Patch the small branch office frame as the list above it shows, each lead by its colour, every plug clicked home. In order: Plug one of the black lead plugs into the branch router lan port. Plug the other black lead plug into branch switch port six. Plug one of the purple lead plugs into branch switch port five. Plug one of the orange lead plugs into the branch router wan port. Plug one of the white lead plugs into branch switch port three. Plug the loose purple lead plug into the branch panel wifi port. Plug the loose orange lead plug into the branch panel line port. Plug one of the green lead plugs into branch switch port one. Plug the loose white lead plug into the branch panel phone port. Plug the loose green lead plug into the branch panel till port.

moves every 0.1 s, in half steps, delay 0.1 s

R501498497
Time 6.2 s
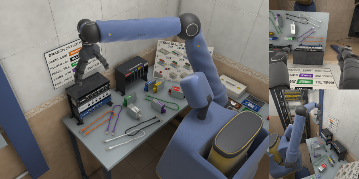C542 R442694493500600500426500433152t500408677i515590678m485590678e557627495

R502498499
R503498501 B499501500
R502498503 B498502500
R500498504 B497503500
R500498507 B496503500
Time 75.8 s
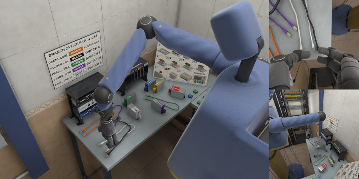C542 R460781448499600500560501420019t500479659i515520660m485520660e515646529

R506546478499466498500e483520482
R503544489500474500500e490524490
R502540496500480500500e494526494
R502520499
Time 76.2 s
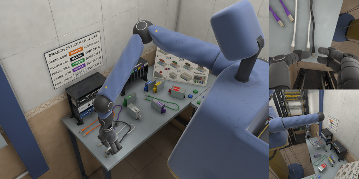C542 R461790444500600500577500436019t500479659i515520660m485520660e510650523

R501504497500496500500
hold
hold
R495502491
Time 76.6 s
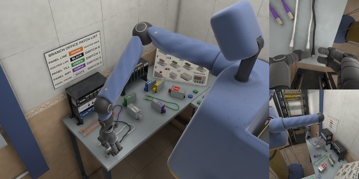C542 R461792444501600500579500439019t500479659i515520660m485520660e510652522

R490506483501498502500
R483510475
R481514471501496502500
R481522471
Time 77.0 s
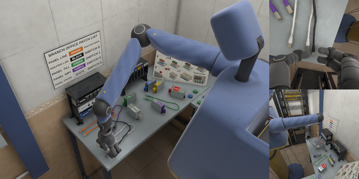C542 R459794441500600500580500440019t500479659i515520660m485520660e508653520

R487528473498496501500
R503524477498488501500
R521514481500480500500
R525492488501480502500
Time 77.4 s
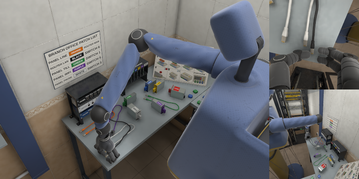C542 R458799436500600500584500445019t500479659i515520660m485520660e505658516

R520476495501484502500
R515474510500492500500e508474514
R513482523
R513488527
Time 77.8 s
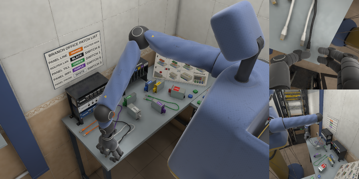C542 R462796437499600500588501453019t500479659i515520660m485520660e505654516

R513492523
R510496517
R507496512
R506496506
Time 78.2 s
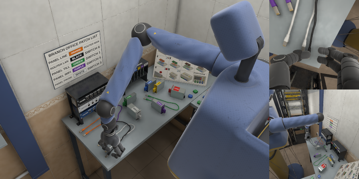C542 R464795441499600500588500453019t500479659i515520660m485520660e508652521

hold
hold
hold
R492500493500504500500t500501500
R483502487500506500500t500503498i500498499m500498499
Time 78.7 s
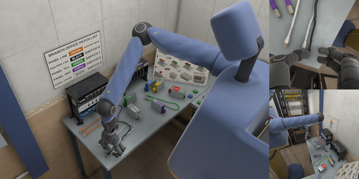C542 R464794442500600500588500453019t500479659i515520660m485520660e509651522

R476504482500510500500t500501500i500499500m500499500
R471506477502512499500t500502499i500498499m500498499
R475516480502512499500t500503499i500497499m500497499
R483524482t500499500i500500501m500500501
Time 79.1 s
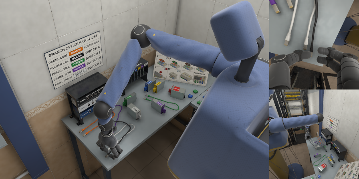C542 R460796439500600500585500447016t500481658i515519659m485519659e506654518

R505522485503498505500t500498501
R525514483505488509500m500501501e495504491
R535506494504486507500e502494503
R533504509502488503500e509490516
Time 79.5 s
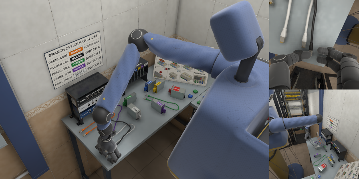C542 R460800436498600502585503448016t500480657i515518660m485518660e504657515

R525504520500490500500e518498527
R518500524499492498500t500499503e517500522
R512502521498496497500e512500521
R508504514499498498500t500499503
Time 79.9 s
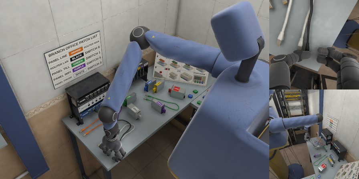C542 R465800439496600502589505455015t500481657i515518660m485518660e506655518

R507502508t500498503
R505502504t500497504
hold
Rt500496504
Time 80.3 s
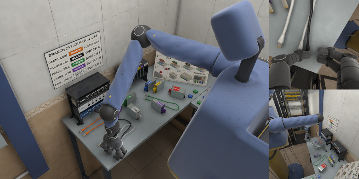C542 R466800441496600502590504456014t500482658i515518660m485518660e508654520

R503504501
R502504496
R504502491499500498500t500495504
R506502483
R507504475
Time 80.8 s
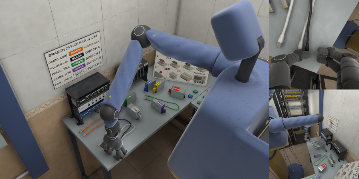C542 R466800440496600502590504456016t500480659i515518660m485518660e507654520

R507504468
R506502467
R505500472
R504498479t500499500i500501500m500501500
